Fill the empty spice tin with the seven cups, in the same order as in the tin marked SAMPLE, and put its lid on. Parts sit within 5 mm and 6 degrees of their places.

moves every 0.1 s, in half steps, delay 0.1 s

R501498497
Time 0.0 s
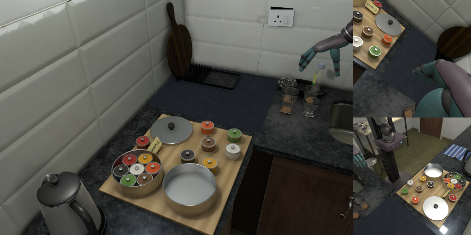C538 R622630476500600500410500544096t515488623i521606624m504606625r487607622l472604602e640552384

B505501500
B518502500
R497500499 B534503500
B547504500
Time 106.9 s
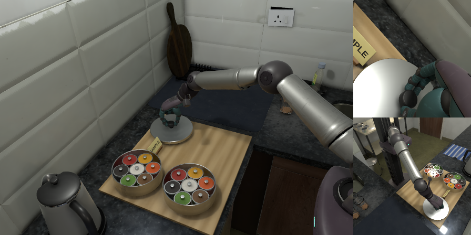C538 R485695493500600500401500516024t515527624i524566625m506566625r490540561l479540555e569610433

R507380469500476500500t502520494i498490497m500490496r500501497l500500498
R512406437500476500500t502521494i498489497l500501498e520418474
R519444399500476500500l500501498
R523474372500476500500r499501498
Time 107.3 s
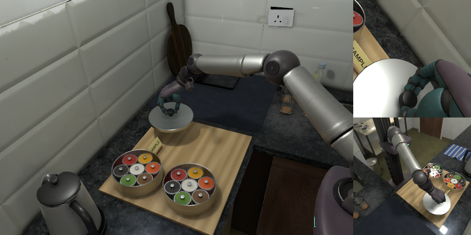C538 R486677490500600500400500503023t515527624i524566625m506565625r490541558l479541553e572600431

R527492359500476500500
R528496356500476500500
R530498355500476500500
R529498354500476500500
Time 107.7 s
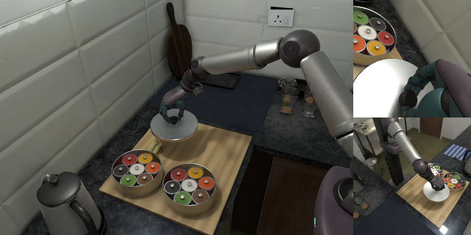C538 R490674468500600500401500490023t515527624i524566626m506565625r490542556l478542551e579583424

R529498354500476500500
R527498354499474498500
R528498356497474499500
R528498356497476499500
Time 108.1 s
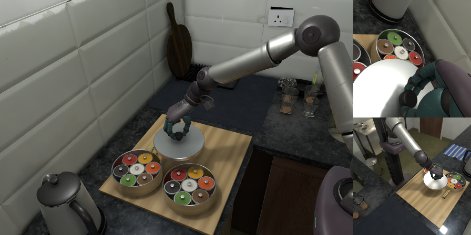C538 R495674444500600501403500476023t515527624i524566626m506565625r490542556l478542551e585573418

R528498356498476501500
R527506362500476500500
R525518372500476500500
R520534401500480500500
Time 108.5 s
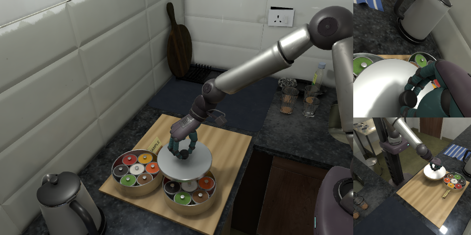C538 R499674420500600500407500462023t515527624i524566626m506565625r490542556l478542551e589567413

R514546441500484500500
R508544476500490500500
hold
R502510499
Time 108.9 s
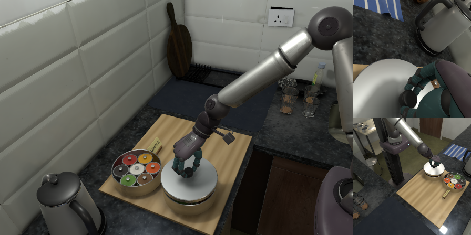C538 R502681408500600501412500453023t515527624i524566626m507565625r490542556l478542551e588568414

hold
Rt503521493r500502499
hold
hold
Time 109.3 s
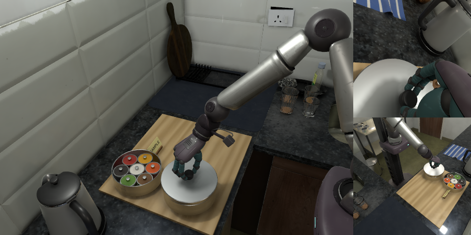C538 R502682408500600501412500452023t515527624i524566626m506565625r490542556l478542551e588569415

hold
R502502499496498500500
R502506499493498499500
R503510501
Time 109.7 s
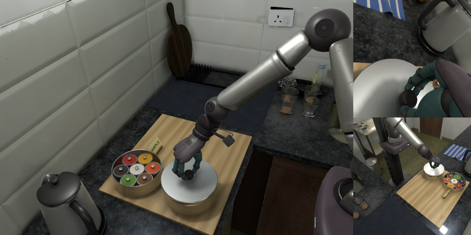C538 R502682408500600500412500452023t516528624i524566626m507565625r490543556l478542551e588569416

R503512501
R503512501
R502514499
R502514499
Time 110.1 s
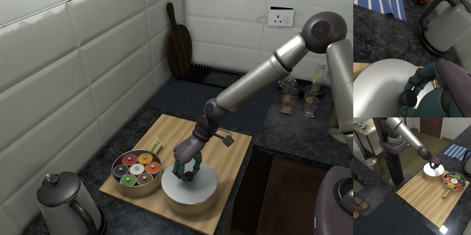C538 R502685408500600497413499451023t516528624i524566626m506565625r490543556l478542551e587572418

R502514499
R502514499
R502514499
R502512499
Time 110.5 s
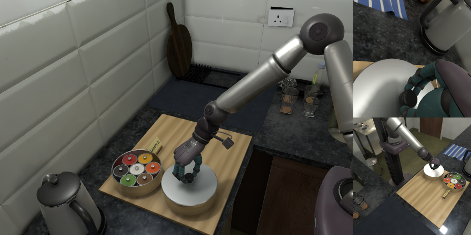C538 R502687408500600497412499452023t516528624i524566626m506565625r490543556l478542551e586573419

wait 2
R503504496t502516496i499491498m499493498
R503502496t500505499i500497499m500497499
R503500496t500499500i500501500m500501500
R504498498t500497500i500504500m501503500
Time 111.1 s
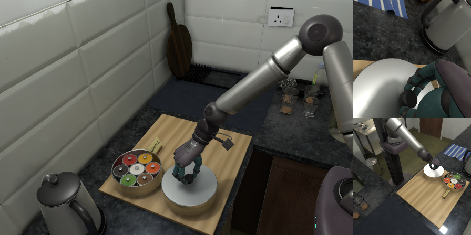C538 R502688408500600497412499452024t516526624i524566626m506565625r490543556l478542551e586574420

R504496498t500496500i500505500m500505500
R504492498t500484500i499517500m500517500r500498504l500499502
R502480499t500484500i499516500m500518500l500498505
R502464499t500488500m500512500r500498507l500499504
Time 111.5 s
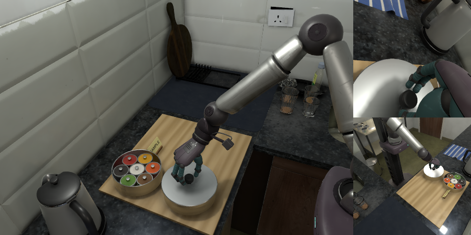C538 R502687408500600497413499452046t516516625i524577626m506577625r490542557l478541552e586574419

R504440498t500496500r500500504
R507418496r500500502l501500502e522448448
R524404490r500500502e536438436
R540402481l500500502
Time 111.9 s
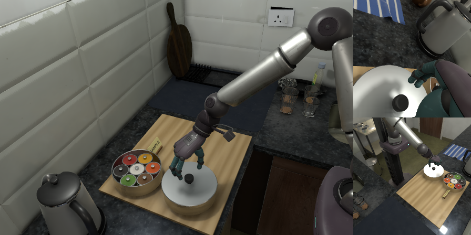C538 R503677407500600497412499452061t515509625i523585626m507585625r490541562l478540556e589568415

R557414475r500500502l500500502
R564430471i500499500r500500502
R557450475
R544466481499500498500r500499501
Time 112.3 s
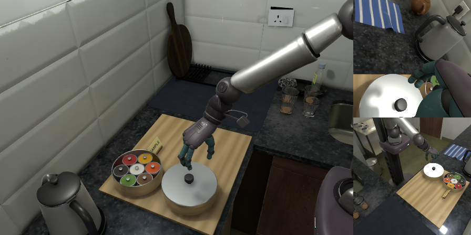C538 R511663404500600498413499452060t516509625i523584626m507585625r490541565l478540559e598558403

R527482488r500499501l501499501
hold
hold
hold
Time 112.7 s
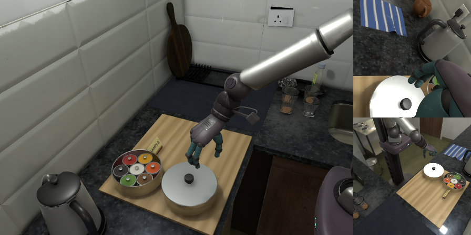C538 R516660402501600497412499452060t516509625i523584626m507585625r490540566l479539560e603554397

hold
hold
hold
R503498501
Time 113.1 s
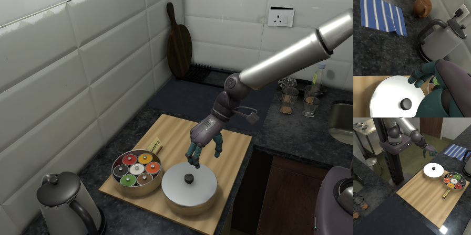C538 R516660402501600497412500452060t516509625i523584626m507585625r490540566l479539560e603554397

hold
hold
hold
hold
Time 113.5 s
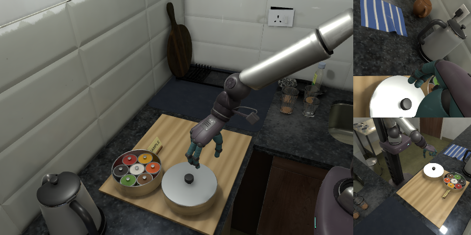C538 R516660402501600497412500452060t516509625i523584626m507585625r490540566l479539560e603554397

done
